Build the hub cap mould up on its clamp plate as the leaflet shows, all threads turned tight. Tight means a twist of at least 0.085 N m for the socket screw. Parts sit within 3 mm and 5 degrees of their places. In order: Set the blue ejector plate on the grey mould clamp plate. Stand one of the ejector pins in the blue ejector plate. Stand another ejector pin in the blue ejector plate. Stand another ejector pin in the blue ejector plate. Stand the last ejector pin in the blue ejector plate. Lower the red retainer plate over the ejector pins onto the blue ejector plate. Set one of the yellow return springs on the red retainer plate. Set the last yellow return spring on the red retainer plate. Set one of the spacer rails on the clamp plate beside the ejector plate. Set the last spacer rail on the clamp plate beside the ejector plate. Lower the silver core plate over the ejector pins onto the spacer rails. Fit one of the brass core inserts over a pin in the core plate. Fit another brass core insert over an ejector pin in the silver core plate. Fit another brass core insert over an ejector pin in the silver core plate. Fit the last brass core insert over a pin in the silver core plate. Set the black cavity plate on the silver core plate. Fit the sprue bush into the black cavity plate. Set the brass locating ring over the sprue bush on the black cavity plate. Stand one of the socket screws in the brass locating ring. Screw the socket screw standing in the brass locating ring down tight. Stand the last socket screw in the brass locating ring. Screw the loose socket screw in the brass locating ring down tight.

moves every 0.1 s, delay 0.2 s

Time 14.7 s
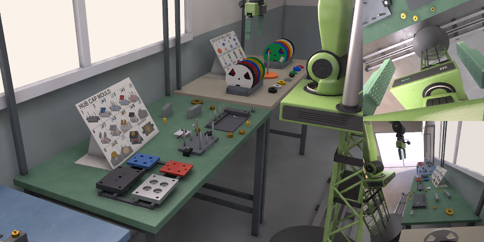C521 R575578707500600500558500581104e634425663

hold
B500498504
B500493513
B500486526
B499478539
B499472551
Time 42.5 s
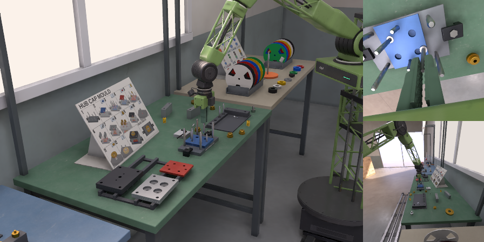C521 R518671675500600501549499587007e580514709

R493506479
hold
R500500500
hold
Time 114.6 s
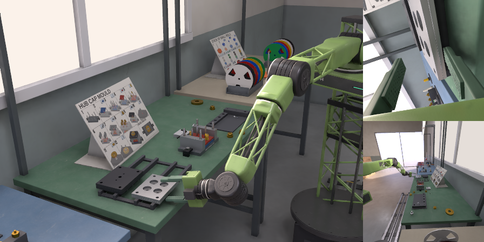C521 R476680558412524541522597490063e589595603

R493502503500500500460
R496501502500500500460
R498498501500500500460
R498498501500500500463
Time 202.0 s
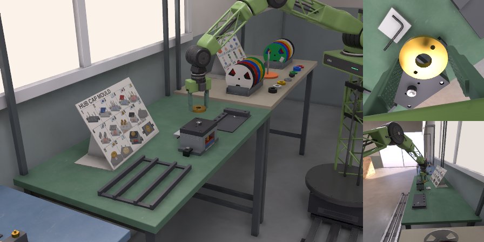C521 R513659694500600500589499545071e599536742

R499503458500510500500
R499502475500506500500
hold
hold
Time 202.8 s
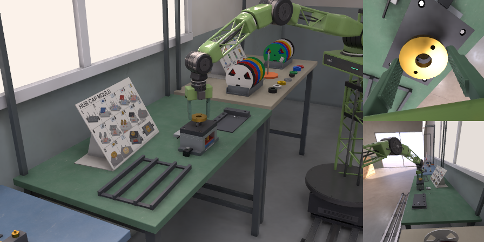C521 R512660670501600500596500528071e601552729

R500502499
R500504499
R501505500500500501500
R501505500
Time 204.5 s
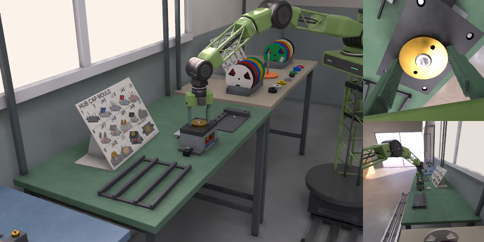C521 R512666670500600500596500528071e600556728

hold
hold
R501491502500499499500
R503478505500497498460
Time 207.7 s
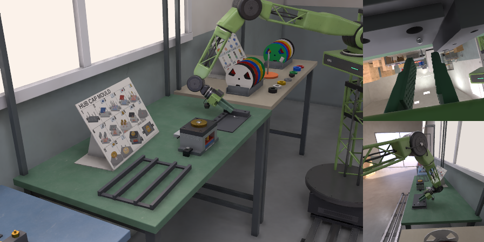C521 R563682751579555472533500594026e577553783

R508515496
R508513497500499500500
R507510498
R505507498
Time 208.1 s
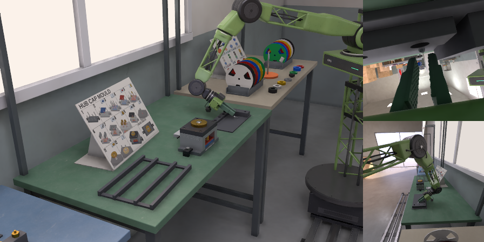C521 R565687750580554475530500595017e577556781

R502503499
R500501500
R500500500500500500483
hold
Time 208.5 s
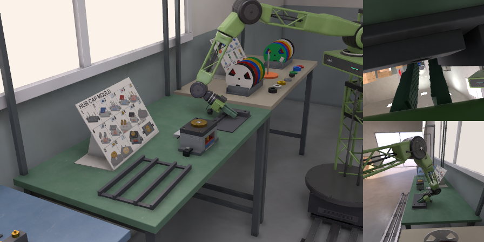C521 R567690749580555475530500595017e577558780

R500500500
hold
hold
hold
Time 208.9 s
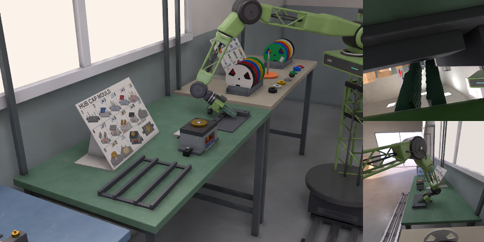C521 R567690749580554475530500595009e577558780

hold
hold
R500501501
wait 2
R498486498498498504500
R494472494495496509500
R487465483490493517500
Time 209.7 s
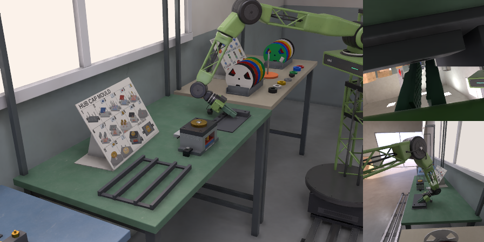C521 R567689749580555475530501595009e577558780

R480469471487489523500
R474473463486486526500
R472477459487485527500
R470483457488485527500
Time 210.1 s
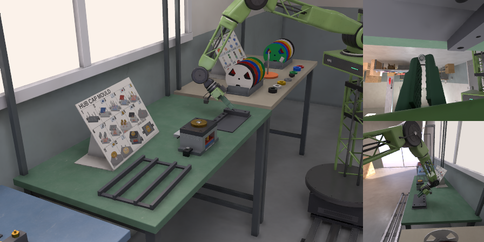C521 R560675740566571474514522597009e583540777

R469485456488484526500
R468486455489483526500
R468488455490483526500
R468489454492483526500
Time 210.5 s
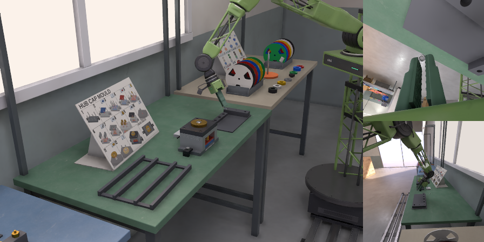C521 R547668722541587473478538590009e592527767

R467490454493482526500
R467492453494482526500
R467493453495483526500
R467493453496483526500
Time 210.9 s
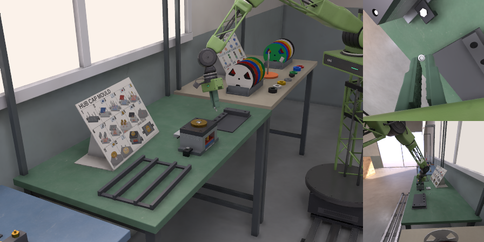C521 R533663702514594470442533574009e598522757

R468496454497483525500
R473502461498486522500
R479507470499490517500
R488505483500494509500
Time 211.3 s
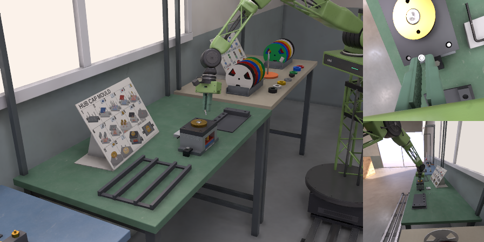C521 R520660682488593465417510555009e603524747

R496503495500498503500
hold
hold
R500502500
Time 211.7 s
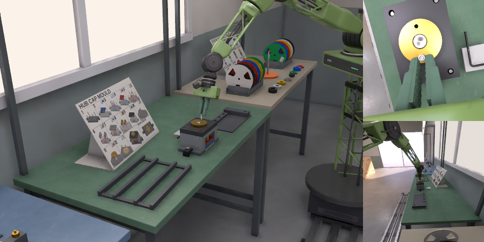C521 R515662676479591463412500548009e603527742

R500503500499500498500
R500505499498500497500
R500506500498500497500
R501505500499500499500
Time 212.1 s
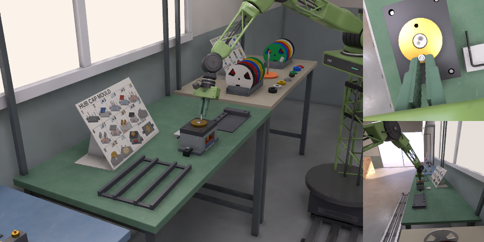C521 R515662676481591463413501548009e603528742

R500504501
R500504501
R500505500
R500504500
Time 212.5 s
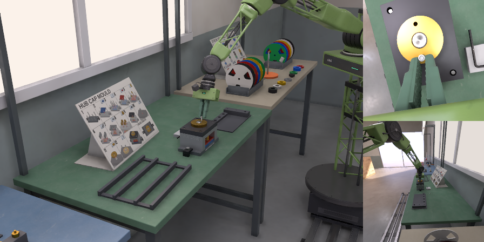C521 R516664676482590461413504548009e602530742

hold
hold
hold
R500500500500500500510
R500500500500500500508
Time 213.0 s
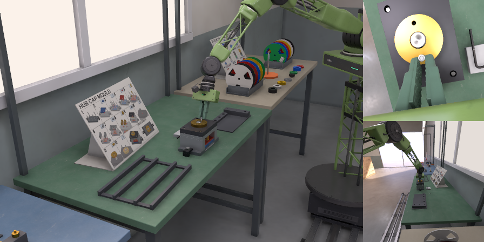C521 R515666676482590461413504548009e601531742

hold
hold
R500500500501500499500
R501499499505499496500
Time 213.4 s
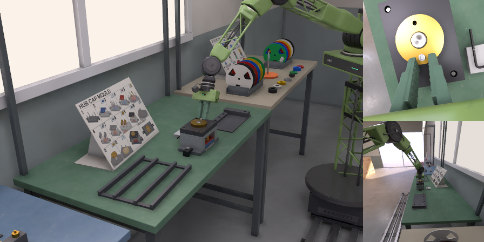C521 R515666676482590461413503548017e601531742

R501498499510498492500
R501497499512497491500
R501497500513497491500
R500497500518497493500
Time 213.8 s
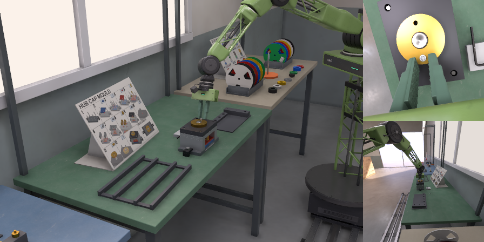C521 R516665675488594468412505547017e601533741

R498500500523496496500
R498501500518486499500
R499501501508473500500
R499500502501467500500
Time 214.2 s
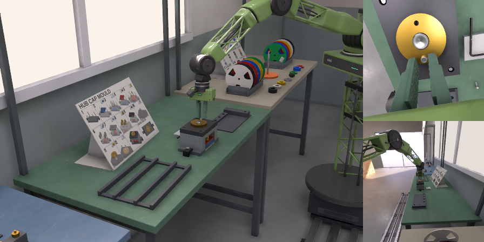C521 R516664675499600493410502544017e601544733

R500502500500465500500
R501502499500465500500
R500501500500465500500
R500500501500465500500
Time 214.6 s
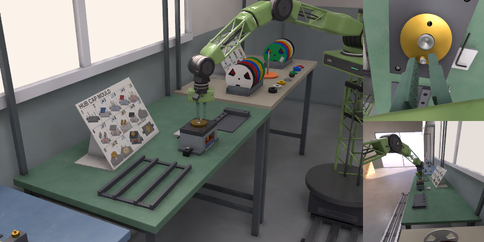C521 R515665676500600500400500500017e601548731

R500501500500465500500
R500500499500465500500
R500501500500465500500
R500501500500465500500
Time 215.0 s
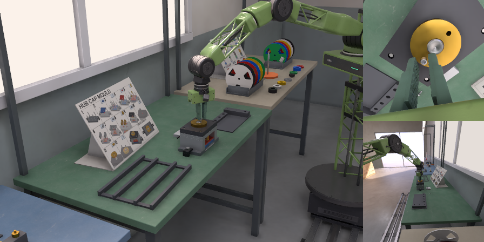C521 R515665676500600500414500450017e601548731

R500500500500465500500
R500501500499465500500
R500501500499465500500
R500500500500466500500
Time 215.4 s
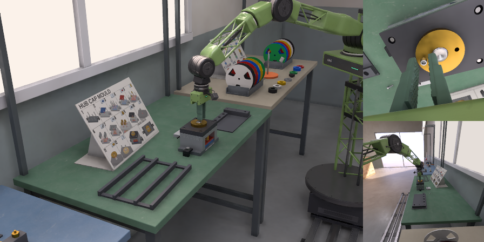C521 R515665676500600500451500413017e601548731

R500500500500466500500
R500501500500465500500
R500501500500466500500
R500501500500477500500
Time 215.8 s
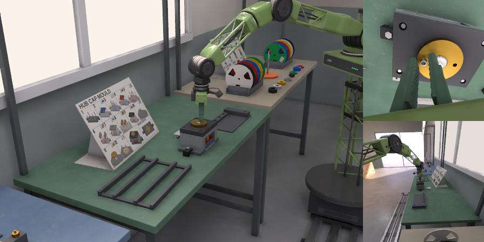C521 R515665676500600500501500400017e601548731

R500500500500491500500
hold
hold
R500500500500500500483
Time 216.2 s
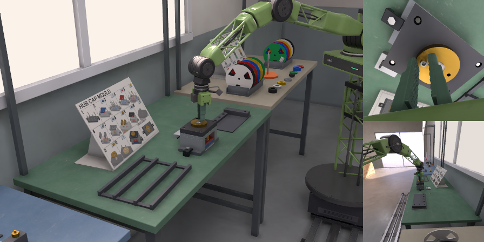C521 R515666676500600500535500406017e601548731

R500500500500503500500
R500500500500517500500
R500500500500533500500
R500500500500540500500
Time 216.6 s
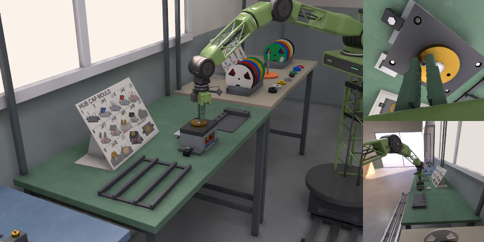C521 R515666676500600500533500406009e601548731

R500500500500541500500
R500500500500541500500
R500500500500541500500
R500500500500541500500
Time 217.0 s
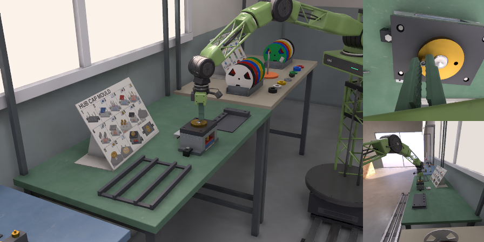C521 R515666676500600500479500402009e601548731

R500500501501542500500
R500500501501542500500
R500500500500541500500
R500500500500541500500
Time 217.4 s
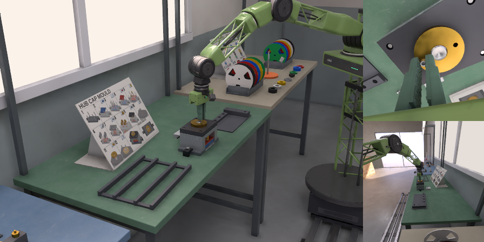C521 R515666676500600500426500433009e601548731

R500500500500541500500
R500500501500541500500
R500500501500541500500
R500500501500542500500
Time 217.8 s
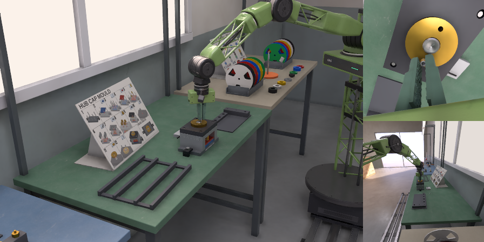C521 R515666676500600500401500488009e601548731

R501500500500542500500
R501500500500541500500
R501500501500541499500
R500500501500541499500
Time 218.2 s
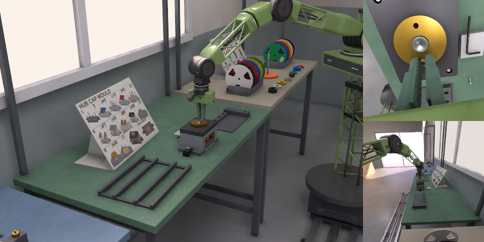C521 R515666676500600500413500549009e601548731

R500500501500541500500
R500500500500541500500
R501500500500542500500
R500500500500542500500
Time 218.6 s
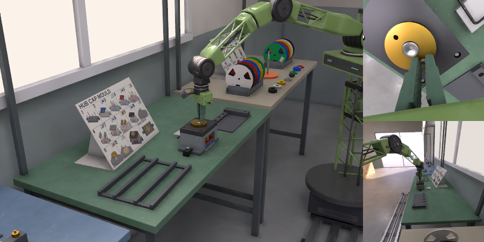C521 R515666676500600500457500590009e601548731

R500500500500541500500
R500500500500541499500
R500500500500541500500
R500500500500541500500
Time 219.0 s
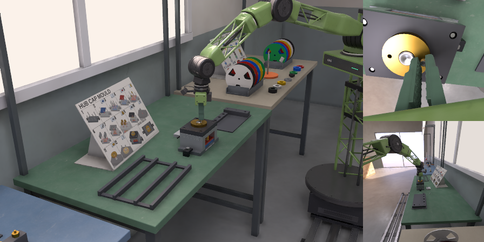C521 R515666676500600500518500598009e601548731

R500500500500541500500
R500500500500542500500
R500500500500542500500
R500500500500541500500
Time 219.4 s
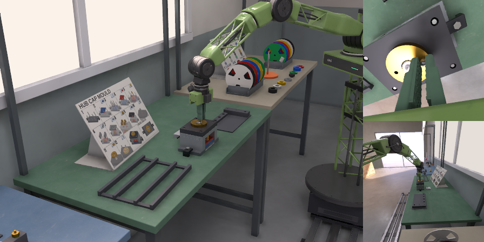C521 R515666676500600500572500569009e601548731

R500500500500541500500
R500500500500541500500
R500500500500541500500
R500499500500541500500
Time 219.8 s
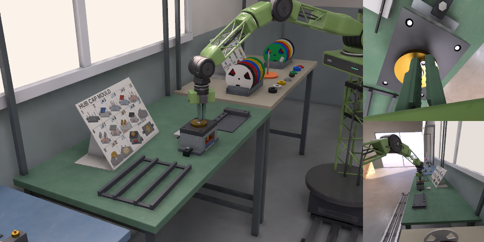C521 R515666676500600500599500514009e601548731

R500499500500541500500
R500499500500542500500
R500499500500532500510
R500499500500515500506
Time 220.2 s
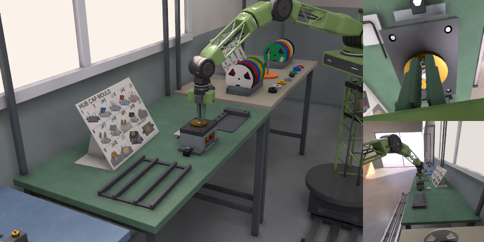C521 R515666676500600500589500454009e601548731

R500499500500504500500
hold
R500501500
hold
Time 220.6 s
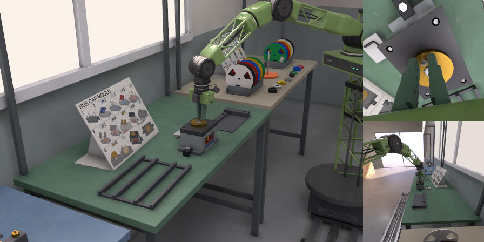C521 R515666676500600500571500430015e601548731

hold
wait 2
R500500500500483500500
R500500500500466500500
R500500500500459500500
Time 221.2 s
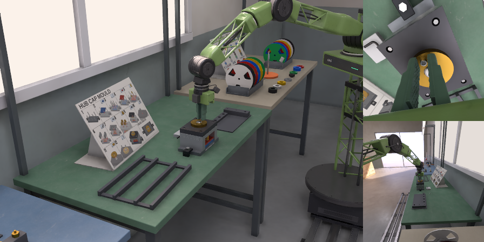C521 R515666676500600500574500432015e601548731

R500500500500459500500
R500500500500459500500
R500500500500459500500
R500500500500459500500
